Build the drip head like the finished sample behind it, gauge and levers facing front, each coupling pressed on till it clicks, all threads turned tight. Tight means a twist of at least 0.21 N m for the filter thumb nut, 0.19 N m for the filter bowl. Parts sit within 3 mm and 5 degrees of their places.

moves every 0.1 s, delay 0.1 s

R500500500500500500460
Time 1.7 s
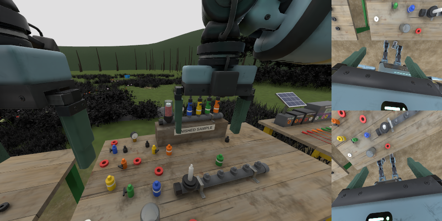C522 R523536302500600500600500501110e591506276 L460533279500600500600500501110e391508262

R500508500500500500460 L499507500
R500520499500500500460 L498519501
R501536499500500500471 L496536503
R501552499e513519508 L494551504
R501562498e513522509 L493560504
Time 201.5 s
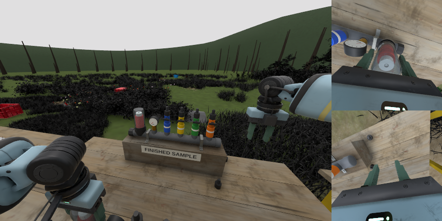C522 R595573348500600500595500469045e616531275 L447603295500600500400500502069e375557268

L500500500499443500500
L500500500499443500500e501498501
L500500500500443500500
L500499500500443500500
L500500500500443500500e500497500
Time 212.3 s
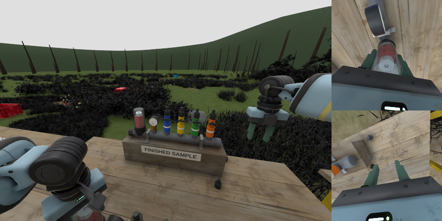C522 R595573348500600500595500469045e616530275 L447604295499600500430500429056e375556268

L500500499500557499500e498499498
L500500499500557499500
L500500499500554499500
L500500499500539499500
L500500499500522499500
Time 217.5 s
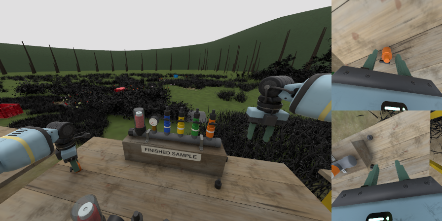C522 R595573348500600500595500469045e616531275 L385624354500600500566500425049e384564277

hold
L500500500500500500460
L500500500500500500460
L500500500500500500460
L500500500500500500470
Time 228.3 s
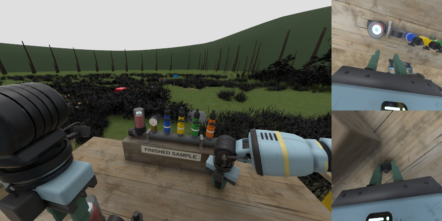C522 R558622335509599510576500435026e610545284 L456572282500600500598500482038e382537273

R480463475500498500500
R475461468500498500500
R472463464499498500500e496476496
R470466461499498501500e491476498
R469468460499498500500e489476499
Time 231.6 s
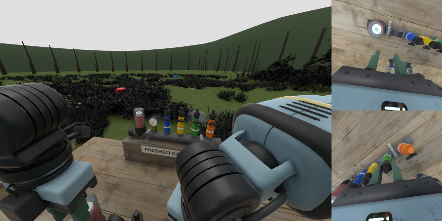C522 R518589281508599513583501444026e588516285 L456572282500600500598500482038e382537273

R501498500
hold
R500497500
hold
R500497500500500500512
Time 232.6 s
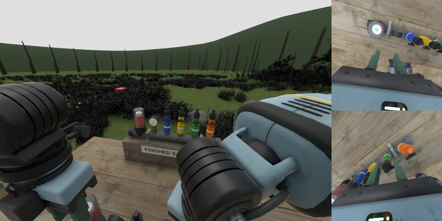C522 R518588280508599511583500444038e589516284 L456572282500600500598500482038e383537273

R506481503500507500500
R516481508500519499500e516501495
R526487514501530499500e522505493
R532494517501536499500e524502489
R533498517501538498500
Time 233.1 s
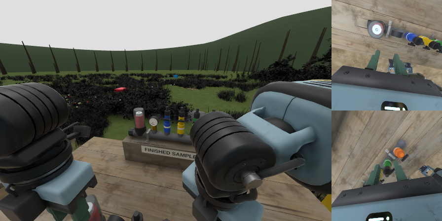C522 R527580285512599509559500420038e595515281 L456572282500600500598500482038e382537273

R533500517501539498500e523510493
R533503516501539498511e523515495
R532504517500538498500e520511493
R531504517500538498500e518506490
R530503517500538498500e517505490
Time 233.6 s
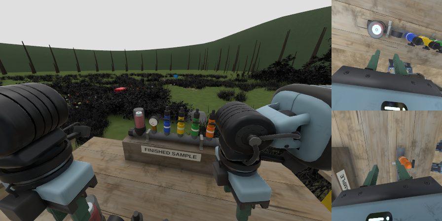C522 R544581294518598498490500400049e608520276 L456572282500600500598500482038e382537273

R529503518500538498500e515505491
R527503520500538498500e512505493
R525504521499539498500e510505494
R523503522499538499500e507504496
R522503523499538499500
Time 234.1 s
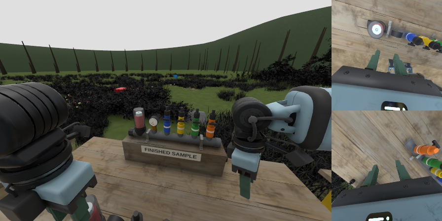C522 R559582305514598484426499433049e615523272 L456572282500600500598500482038e382537273

R521503523499538499500
R520504525499538499500
R518503526499538499500
R515503527499538499500e498501502
R514504529499538499500
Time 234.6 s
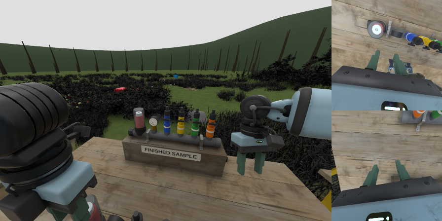C522 R570584319500597476400499499049e618526272 L456572282500600500598500482038e382537273

R513503530499538500500
R512503531499538500500
R511503533500538500500
R510503534500538500500
R509503535500538501500e490503510
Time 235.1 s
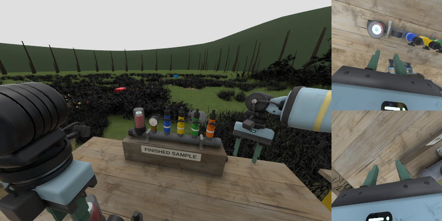C522 R576585336483596480425500566049e615528275 L456572282500600500598500482038e382537273

R508504536500538501500e488503511
R507504538500538501500
R507504538500538501500
R507505538501538501500
R508511538501538501500
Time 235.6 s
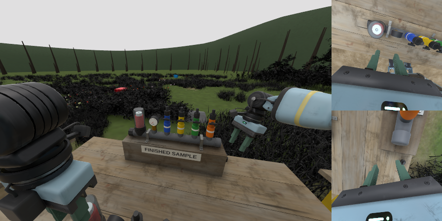C522 R580587356471596496487500599049e608532282 L456572282500600500598500482038e383537273

R508520537501537501500
R507535530501530501500
R505545521501521501500
R503542511501512500500
R501530504
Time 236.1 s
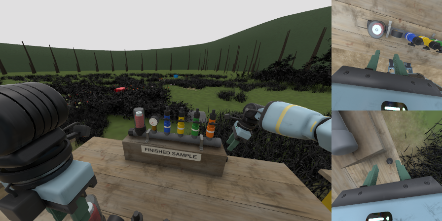C522 R583604372471595512541501591049e601542288 L456572282500600500598500482038e383537273

R500515500
R500505499
hold
R500500500
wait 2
R499508501
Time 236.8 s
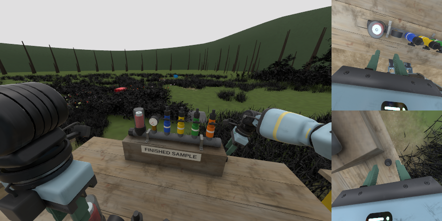C522 R583610373472595513542500591049e602546289 L456572282500600500598500482038e383537273

R499517503
R499526502
R499529501500499500500
R500527500
R501520500
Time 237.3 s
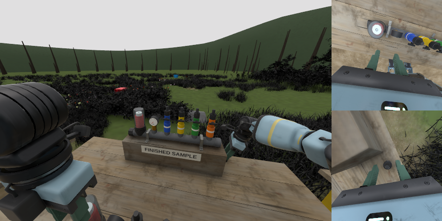C522 R583620373472595513542500591049e599552291 L456572282500600500598500482038e383537273

R500511500
hold
hold
hold
R501500500500500500460
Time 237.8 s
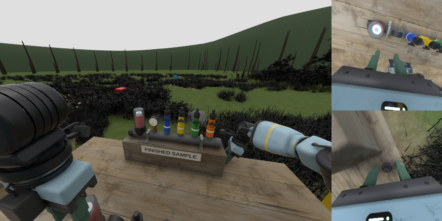C522 R583625373472595513542500591049e599555291 L456572282500600500598500482038e383537273

R501500500500500500460
R500500500500500500460
R499500500500500500470
hold
R500500500
hold
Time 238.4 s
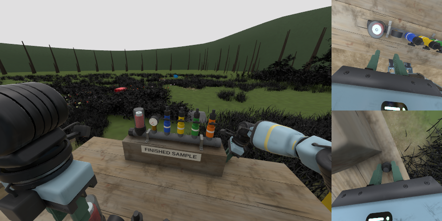C522 R583625373472595513541500591026e599555291 L456572282500600500598500482038e383537273

hold
R500488497
R500477492500498500500
R500472479500493500500
R498474466499488501500
R497475456499485501500
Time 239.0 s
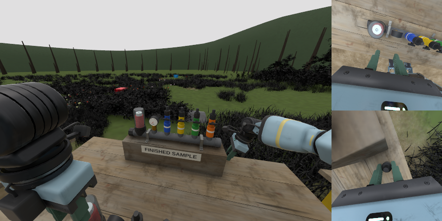C522 R583616367471595511535499594026e605548287 L456572282500600500598500482038e383537273

R496477446499482501500
R494479440499479500500e540491463
R491479438499478500500e535496464
R487478438499477501500e528492465
R482478438499476501500
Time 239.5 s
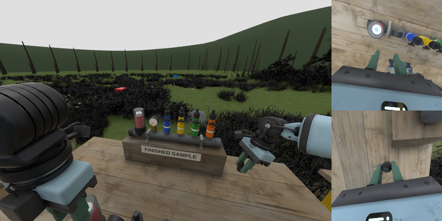C522 R580604337469595501500499600026e625539269 L456572282500600500598500482038e382537273

R477478439499476500500
R472477443499476500500e512501482
R468478446499476500500e506502491
R464479449498477500500e500494498
R459478451499477501500e493488505
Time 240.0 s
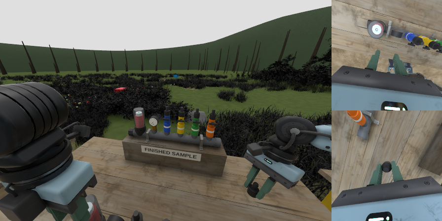C522 R566592306472595487457499590026e634537257 L456572282500600500598500482038e382537273

R455478455499477501500e487483512
R453479458499477500500e480479519
R452481461499478500500e473477524
R456487465499481501500
R466495474499485501500
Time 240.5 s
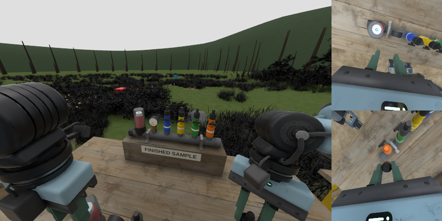C522 R542582282480595477424500565026e626527264 L456572282500600500598500482038e383537273

R479501484499491501500
R490502493499496501500
hold
R500500500
hold
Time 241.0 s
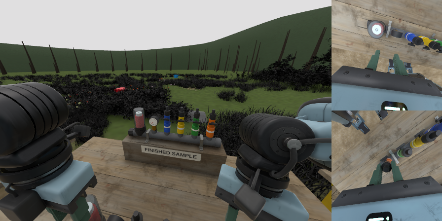C522 R535582276482595473417500556026e618524270 L456572282500600500598500482038e382537273

hold
R501507501
R501514502
R501517501
R501516500
R500516500
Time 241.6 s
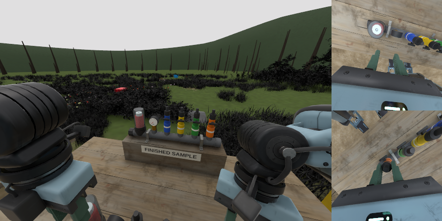C522 R535586276482595473417500556026e619526271 L456572282500600500598500482038e382537273

R500515500
R500516500
hold
hold
hold
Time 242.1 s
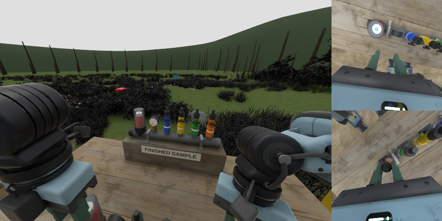C522 R535589277482595473417500556026e619528272 L456572282500600500598500482038e383537273

R501506500501500499500
R500499500e498494499
R500498500
R500497500
hold
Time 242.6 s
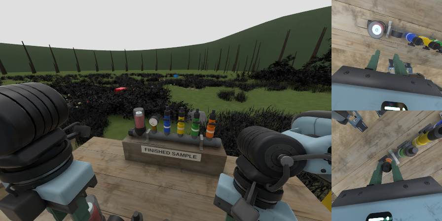C522 R535589276482595474417500556026e619527271 L456572282500600500598500482038e382537273

hold
R500497501500500499512 L497493502
R500495500 L493485503
R500486500501500499500 L488475505e495484488
R500476499502500498500 L486470506e493482486
R498461496505500496500e496489498 L488473505e495486489
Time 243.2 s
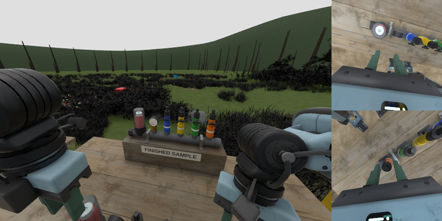C522 R535586276483595474417500556038e619525271 L453566283500600500598500481038e381533270

R497448494510500493500e491487501 L491481504
R496443493512500491500e485485505 L495491502
R496444492513500491540e480480504
R497456492511500492540e482478500 L500500500
R498470494508500494540e486479496
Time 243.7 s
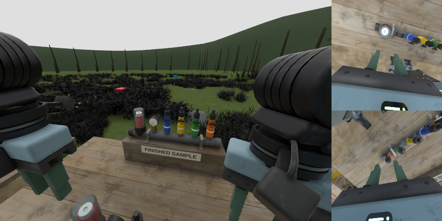C522 R534559273495600492417500556041e613517271 L449557285500600500598500482038e380529267

R499485498504500497540
R500495500501500499540
R500500500500500500526
hold
hold
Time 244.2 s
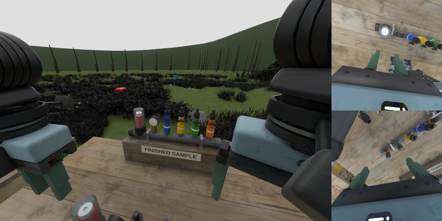C522 R533551271500600500417500556110e609511269 L449557285500600500598500482038e380529267

hold
hold
hold
hold
hold
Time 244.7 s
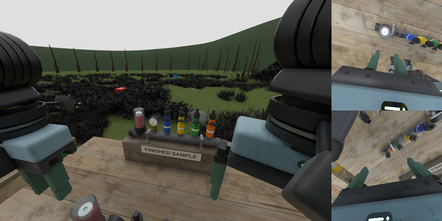C522 R533551271500600500417500556110e609511270 L449557285500600500598500482038e380529267

hold
hold
hold
hold
hold
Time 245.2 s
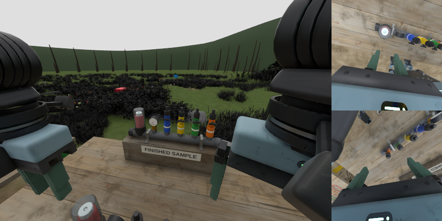C522 R533551271500600500417500556110e609511270 L449557285500600500598500482038e380529267

done
